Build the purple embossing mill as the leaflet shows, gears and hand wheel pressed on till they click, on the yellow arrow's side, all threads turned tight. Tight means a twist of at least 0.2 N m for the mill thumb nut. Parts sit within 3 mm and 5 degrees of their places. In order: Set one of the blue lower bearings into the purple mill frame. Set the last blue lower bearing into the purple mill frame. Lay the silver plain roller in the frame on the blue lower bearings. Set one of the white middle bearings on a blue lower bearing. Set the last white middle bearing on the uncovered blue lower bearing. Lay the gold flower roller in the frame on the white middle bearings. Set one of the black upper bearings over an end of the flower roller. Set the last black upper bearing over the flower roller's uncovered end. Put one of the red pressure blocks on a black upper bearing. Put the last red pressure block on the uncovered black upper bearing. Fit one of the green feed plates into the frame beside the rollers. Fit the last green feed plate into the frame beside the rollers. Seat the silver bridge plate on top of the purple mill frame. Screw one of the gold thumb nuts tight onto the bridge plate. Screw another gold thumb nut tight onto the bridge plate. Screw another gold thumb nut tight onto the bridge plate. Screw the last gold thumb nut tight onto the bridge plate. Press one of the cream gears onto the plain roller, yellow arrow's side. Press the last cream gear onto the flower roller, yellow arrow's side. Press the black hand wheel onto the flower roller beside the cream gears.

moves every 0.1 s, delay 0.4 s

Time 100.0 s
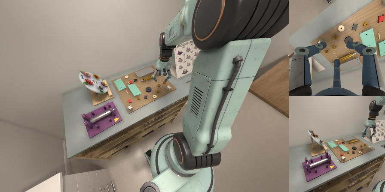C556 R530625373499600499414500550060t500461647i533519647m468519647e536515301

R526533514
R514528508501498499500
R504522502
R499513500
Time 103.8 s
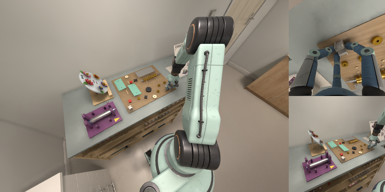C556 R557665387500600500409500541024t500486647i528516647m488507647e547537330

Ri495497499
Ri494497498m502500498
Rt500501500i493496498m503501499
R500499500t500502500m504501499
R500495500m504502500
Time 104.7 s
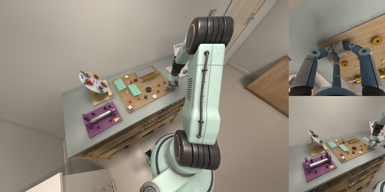C556 R557665387500600500409500541022t500486647i524514647m488506646e547537330

R500485500
R500491501
hold
hold
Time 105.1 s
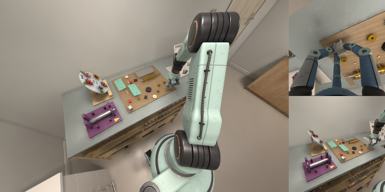C556 R557658387500600500409500541021t500486647i525514648m488507647e547533326

hold
R491496495
R480491489
R468486483
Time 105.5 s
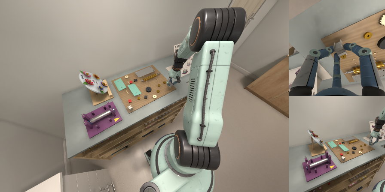C556 R557653387500600500409500541021t500486647i525514648m488507647e546531324

R457484478
R452483475
R450483474499501500500
R450482473
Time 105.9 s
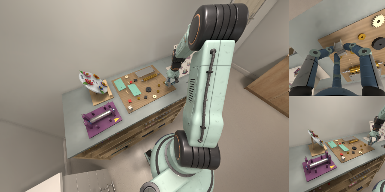C556 R551651384500600500409500541021t500486647i525514648m488507647e544529322

R450482473
R449482473
R449483473499501501500
R450483474
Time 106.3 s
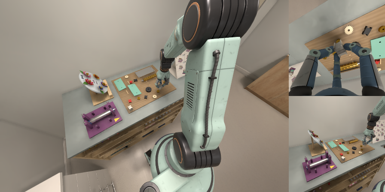C556 R530643373501600500409501542021t500486647i525514648m488507647e535521311

R450482474
R449482473499501500500
R449484474
R449488474
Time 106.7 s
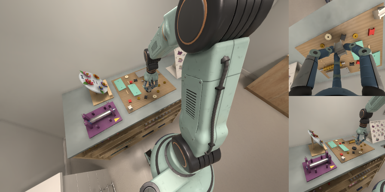C556 R507636362501600500410501543021t500486647i525514648m488507647e528516300

R448492473
R447497472499501501500
R447502472
R446504473
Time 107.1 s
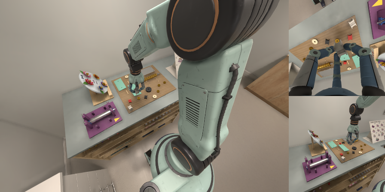C556 R485628350502600500410502543021t500486647i525514648m488507647e523513292

R446504473
R447504473499501501500
R447504473
R447504472
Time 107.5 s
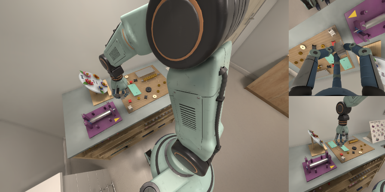C556 R462627338502600499410502544021t500486647i525514648m488507647e515515290

R447504472
R447504473499501501500
R447504473
R451504474
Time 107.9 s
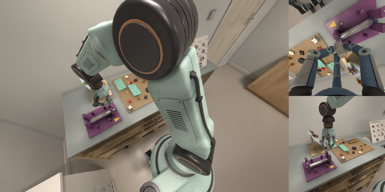C556 R439629326502600499411502545021t500486647i525514648m488507647e503520290

R459505478
R473511486
R487518494
R496520498
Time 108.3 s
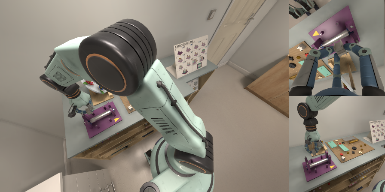C556 R418630315502600499411502546021t500486647i525514648m488507647e489528287

R499517500
R501510500500501500500
hold
R500500500
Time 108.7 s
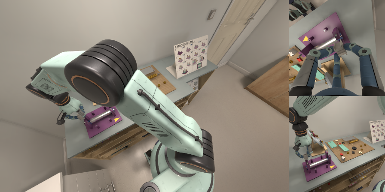C556 R405636309502600498411502546021t500486647i525514648m488507647e480535286

hold
hold
R500503500
R500504501
R500503501
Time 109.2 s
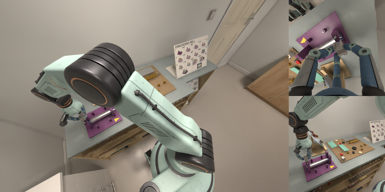C556 R405640309502600498412502547021t500486647i525514648m488507647e478537286

hold
hold
hold
hold
R500501499501499500500
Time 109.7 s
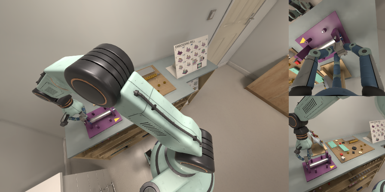C556 R405641309502600498412502547021t500486647i525514648m488507647e478537287

R500503499
R500504499
R500505500
R500504500
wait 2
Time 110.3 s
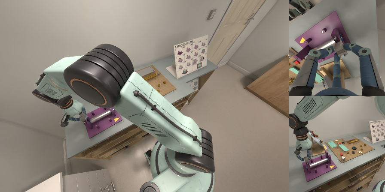C556 R405642309502600499411502546021t500486647i525514648m488507647e477537286

hold
hold
R500507500
R500514500
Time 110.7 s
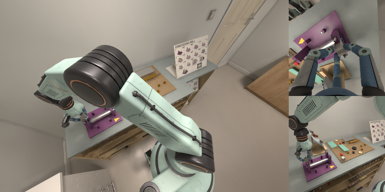C556 R405643308502600499411502546021t500486647i525514648m488507647e477538287

R499517501
R500518500
R500518500
R500516500
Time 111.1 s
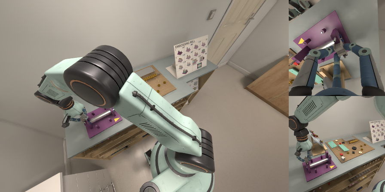C556 R405645309502600499411502546021t500486647i525514648m488507647e476538287

R500513500
R500510500
hold
hold
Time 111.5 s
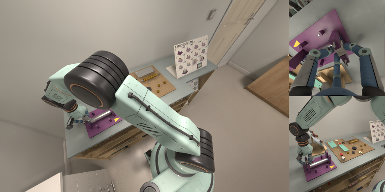C556 R405652309502600499411502546021t500487647i525514648m488507647e474542288

R500500500
hold
Rt500496499i504503500m497502500
Ri504502500
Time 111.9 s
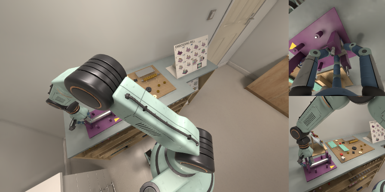C556 R405657309502600499411502546021t500487647i525514648m488507647e473544288

Rt500496499
Rt500496499i504502500m497502500
Rt500494500m497502499
Rm497502500
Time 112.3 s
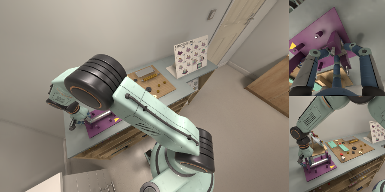C556 R405657309502600499411502546022t500486647i525515648m488507647e473544288

Rt500497501i501501499m496502500
hold
hold
hold
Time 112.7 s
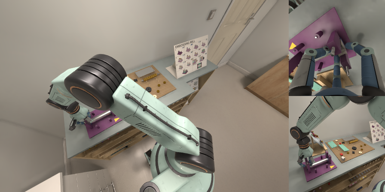C556 R405657309502600499411502546033t500480646i530517648m484509647e473544288

R500488500
R500475500
R501464500
R505458502499500500500
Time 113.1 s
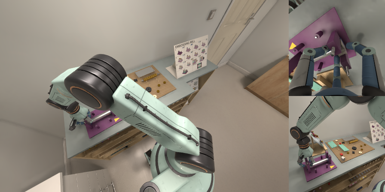C556 R405657309502600499411502546038t500477647i531518647m481511647e473544288

R520461509
R536468516500499500500
R546475520500498500500
R550480522500498500500
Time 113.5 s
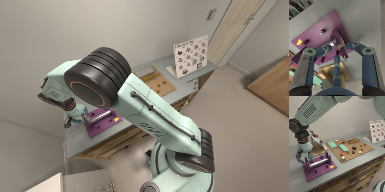C556 R406645309501600499411502546039t500477647i531518647m480511647e476539287

R552488523500498499500
R553494524500498499500
R553499524500498499500
R553503524501498500500
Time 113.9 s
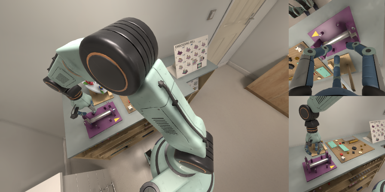C556 R422631316500600499410501544039t500477647i531518647m480511647e489527287

R552512523501498500500
R549520522500498499500
R545528521500498499500
R540533519
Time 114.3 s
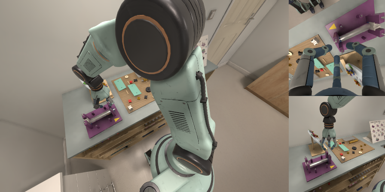C556 R445629326500600499409500541039t500477647i531518647m480511647e505518288

R533534514501499499500
R524532510
R512527505
R503521502
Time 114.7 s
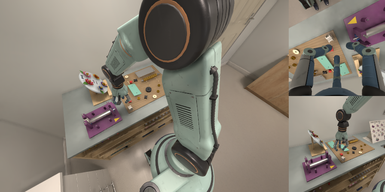C556 R466639335500600499408500539039t500477647i531518647m480511647e513516291

R501512500
hold
R500500500
hold
